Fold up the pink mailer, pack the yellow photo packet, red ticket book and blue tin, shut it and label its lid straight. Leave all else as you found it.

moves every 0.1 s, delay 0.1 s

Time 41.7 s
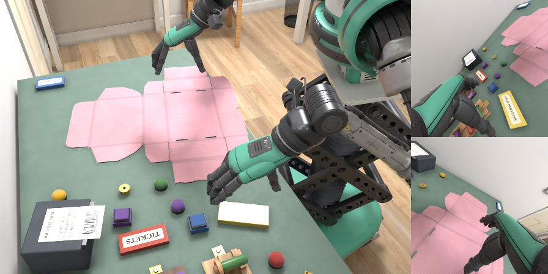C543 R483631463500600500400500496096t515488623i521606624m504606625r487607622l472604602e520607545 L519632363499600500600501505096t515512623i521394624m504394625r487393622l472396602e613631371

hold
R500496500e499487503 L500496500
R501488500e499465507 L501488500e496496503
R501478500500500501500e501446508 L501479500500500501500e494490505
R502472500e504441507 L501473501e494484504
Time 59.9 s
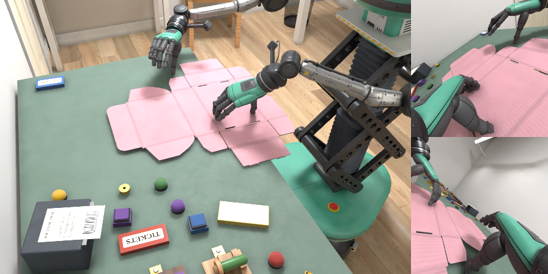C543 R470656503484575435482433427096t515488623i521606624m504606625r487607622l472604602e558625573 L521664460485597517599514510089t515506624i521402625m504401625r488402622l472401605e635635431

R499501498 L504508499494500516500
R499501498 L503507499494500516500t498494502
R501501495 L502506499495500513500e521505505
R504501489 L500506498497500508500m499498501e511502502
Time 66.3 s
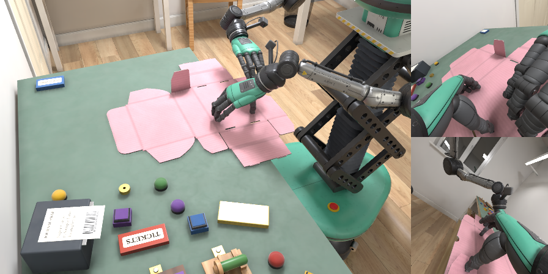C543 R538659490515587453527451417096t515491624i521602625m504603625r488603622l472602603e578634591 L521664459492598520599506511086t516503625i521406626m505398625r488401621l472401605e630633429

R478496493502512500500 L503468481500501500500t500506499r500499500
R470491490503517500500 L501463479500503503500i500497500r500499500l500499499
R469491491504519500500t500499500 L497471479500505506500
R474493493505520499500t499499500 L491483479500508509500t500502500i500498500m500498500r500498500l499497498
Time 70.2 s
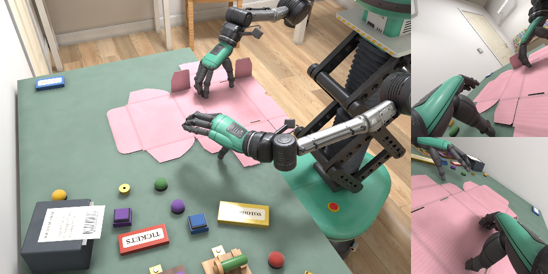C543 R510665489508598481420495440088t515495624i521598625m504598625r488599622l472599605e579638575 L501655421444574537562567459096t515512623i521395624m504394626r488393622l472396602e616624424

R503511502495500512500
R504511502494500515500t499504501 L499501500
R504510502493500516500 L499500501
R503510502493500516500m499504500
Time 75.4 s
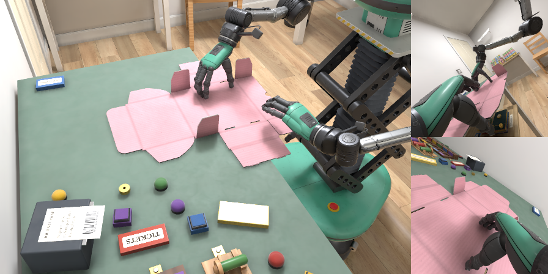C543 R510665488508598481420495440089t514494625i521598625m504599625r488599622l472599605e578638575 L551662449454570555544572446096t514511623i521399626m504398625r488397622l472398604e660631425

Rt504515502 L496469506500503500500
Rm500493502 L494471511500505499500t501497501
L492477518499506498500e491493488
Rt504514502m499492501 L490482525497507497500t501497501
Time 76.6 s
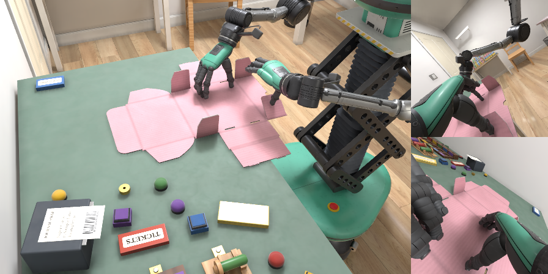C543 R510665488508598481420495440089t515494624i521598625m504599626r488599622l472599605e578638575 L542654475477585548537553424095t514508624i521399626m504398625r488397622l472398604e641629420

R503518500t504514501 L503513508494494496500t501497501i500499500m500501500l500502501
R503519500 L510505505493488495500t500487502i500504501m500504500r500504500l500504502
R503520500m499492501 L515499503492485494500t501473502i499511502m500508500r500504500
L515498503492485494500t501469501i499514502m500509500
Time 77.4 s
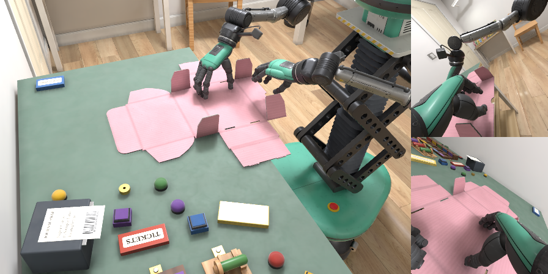C543 R509665488508598480420494440083t520500625i521598625m504597625r488599622l472599605e578638574 L550658479479595522567531433030t516464623i520424629m504412625r488406622l473408608e651627417

Rt496505501 L498503499497482495500t499513501i501502498m500511500r500516500l499511501
Rt495504500 L497504499497482495500t500507500i500498499m500502500r500504500l500503499
Rt495503500m500494501 L497504499497482495500t500512500i500490499m500491500r500492500l500491499
Rt494502500 L497503499497482496500t500502500i500498500m500499500r500499500l500500499
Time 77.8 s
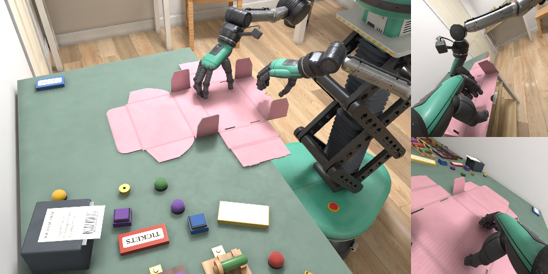C543 R509665488508598480420494441083t519500625i521598625m504597625r488599622l472599605e578638574 L551659479481597513584524450045t515483625i521423626m504423626r487422622l472420610e654632423

Rt493502500 L498504499497482496500t500504500i500497500m500497500r500497500l500498499
Rt492501500m500495501 L498504499498483498500
Rt492500500 L499504499499484501500l500497500
Rt491499500m500496502 L500504499499485504500
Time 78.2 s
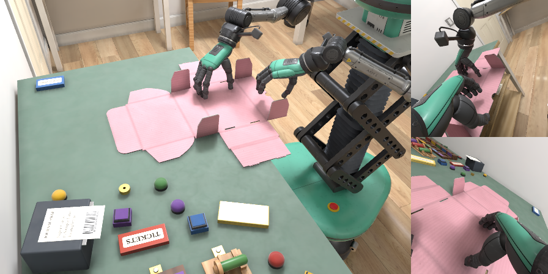C543 R509665488508598480419494441083t519499625i521598625m504597625r488599622l472599605e578638574 L551660478482598506594519472054t515488625i521419626m504419626r487418622l472416609e657637433

Rt491499499 L500505499500487507500
Rt490498499m501497502 L500507500500489510500t500497500i500502500m500502500r500502500l500503500
Rt490497498 L500508499500491513500t500494499m500502499
Rt489497498m501498501 L500508500501492515500t500498500m500502500r500502500
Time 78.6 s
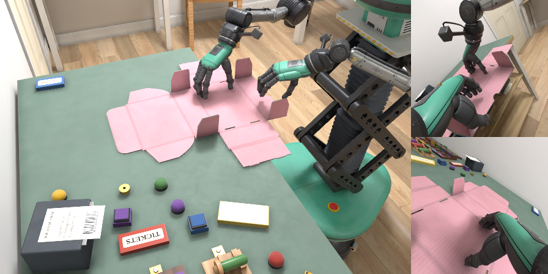C543 R509665487507598480419494441083t518499625i521598625m503596626r488599622l472599605e578638574 L551662478470595502595530489053t515487625i521419626m504419626r487419622l472418609e666638442

Rt489496498 L501509500501492517500t500496500i500503500m500502500r500504500l500502500
Rt488496498m501499500 L501509500501492517500t501486498i500508499m500505499r500503500l500502500
Rt488495498 L502510500501492517500t500498500i500502500m500501500
Rt487495498 L501509500501492516500t500503500m500501500
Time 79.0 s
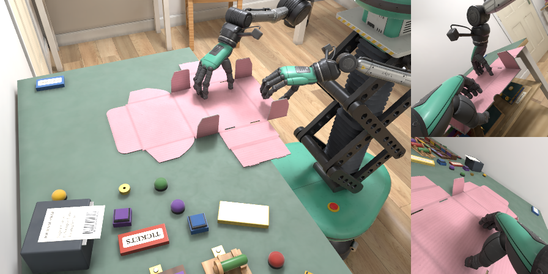C543 R509665487507598480419494442084t518499625i521598625m503597625r488599622l472599605e578638574 L551665478449586499586551500038t516477624i521425625m504423625r487422622l472420609e679636457

Rm501500501 L501508501500495510500
Rt487495498m502500501
Rt486495498m502500501
Rt486494498m502501501 L498500499
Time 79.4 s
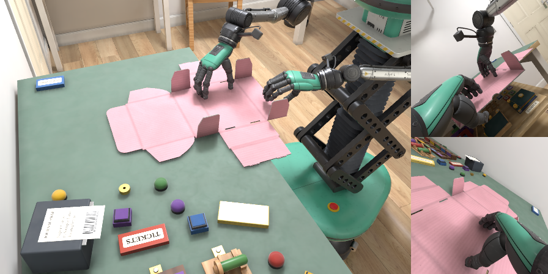C543 R509665487507598480419494442084t517499625i521598625m504597625r488599622l472599605e578638574 L552667478439579497579562505045t515483624i521423626m504423625r487422622l472420609e683634469

Le500500496
Le499501487
Rt486494497 Le496502477
Rt486493497m500501502 L498501500e494502469
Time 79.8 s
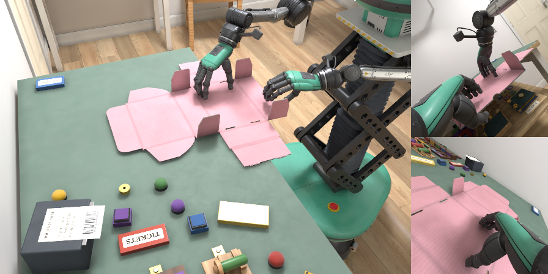C543 R509665487508598480419494442084t516499625i521598625m505597625r488599622l472599605e578638574 L552667478439579496579562505045t515483624i521423626m504423625r487422622l472420609e683635464

Rt486492497m499501502 Le492502464
Rt486492496 Le489501461
Rt487492496m499502501 L496502500500500501500e488501467
L488504497500498505500e490504493
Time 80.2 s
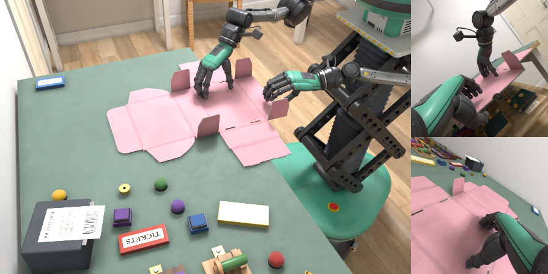C543 R509665487508598480419494442088t512495624i521598625m504598626r488599622l472599605e578638574 L552667478438579496579562505045t515483624i521423626m504423625r487422622l472420609e679635450

Rt491496497 L481506495499497508500
Rt494498498 L479505495499497509500
Rt497500499 L483501496500498508500
Rt499502501m499502500 L491491498
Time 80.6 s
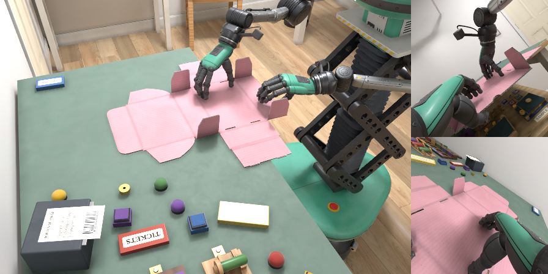C543 R510665487507598480419494441094t507490622i521598625m505598626r488599622l472599605e578638574 L545668476430571493571570507045t515483624i521423626m504423625r487422622l472420609e676638458

Rt500504501 L495481498501500498500t500504500i500496500m500496500r500496500l500496500
Rt501504502 L494480498503502492500t500504500e488500467
Rt503505502m498501501 L490485498505504487500t499501500i500499500m500498500r500499500l500499500
Rt504506502 L489489497506504484500t499504500i500495500m500495500r500495500l500495500
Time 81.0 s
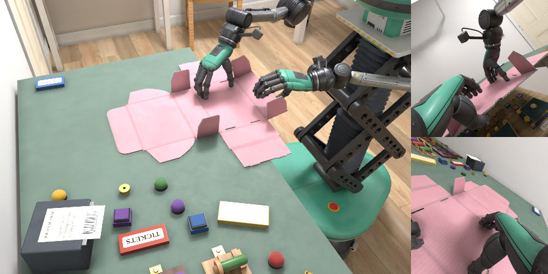C543 R510666488508598481420495441093t508491623i521598625m505599625r488599622l472599605e578638574 L543662476433574496574567508056t516491624i521420626m504420625r487419622l472417609e672638448

Rt505506502 L488489497507504483500t499500500i500498500m500498500r500498500l500498500
Rt506507502 L486489497508503483500t499503500i500493500m500493500r500493500l500493499
Rt507508502 L485490496508503482500t499499501i500497500m500497500r500497500l500497500
Rt507508502 L484492495508502483500t500503501i500493500m500492500r500493500l500494499
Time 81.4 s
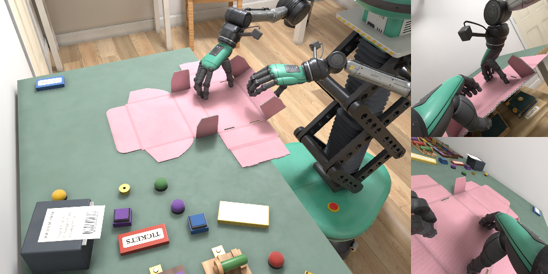C543 R509665488508598482420496440092t510492623i521598625m504600625r488599622l472599605e578638574 L539658475451587507587548511069t515498624i521414626m504414625r487414622l472411609e657637434

Rt507509502m498499500 L484494494509502483500t500498501i500497500m500497500r500497500l500498500
Rt508509502 L483495493509500483500t501502500i500492499m500492500r500492500l500494498
Rt508509502 L483496492509500483500t501499501i500495500m500496500r500495500l500496499
Rt508509502m499497501 L483498492510499483500t502503501i500491500m500491500r500491500l500493497
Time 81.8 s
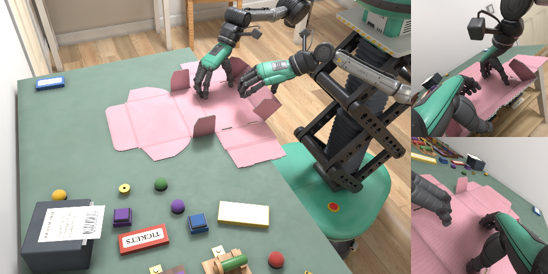C543 R509665488509598482420496440092t512493624i521598625m503601625r488599622l472599605e577638574 L535656473473594518596525513083t514505624i521407625m504407625r487407622l472406607e644635429

Rt508510502m499496501 L484500491510499483500t502501501i500496501m500497500r500498500l500498499
L484501490511498483500t502500501i500495500m500494500r500494499l500495498
Rm500495501 L484503490511498483500t502500500i500493499m500491500r500492499l500494497
Rt507510502m500494501 L486505490511498483500t501499500m500492500
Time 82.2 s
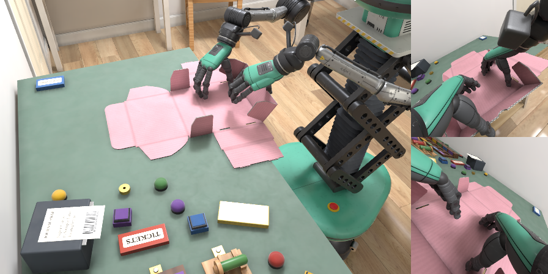C543 R509665488508598482420496440091t514494624i521598625m503602625r488599622l472599605e577638574 L531656470494595532599501516096t516514622i521399626m504400625r487400622l472400605e633633428

Rm501493501 L490506491510498482500r500495500
Rm501492501 L493510492509498482500t499494502
Rt506511501 L495516493507499482500t498493502
Rm501492501 L497515495504499486500t497492502
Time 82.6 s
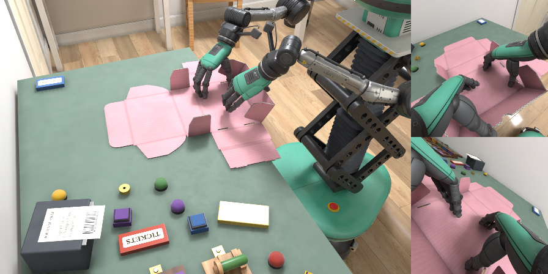C543 R509665489508598482420495440090t516494624i521598625m503601625r488599622l472599605e578638574 L529658469516588545595475516096t518518621i521396625m504394625r487393621l472396602e623631429

Rm501492501 Lt496490503
Rt506510502m501492502 L499512498t495491502
Rt506509502 Lt494491502r497501501
Lt494491502
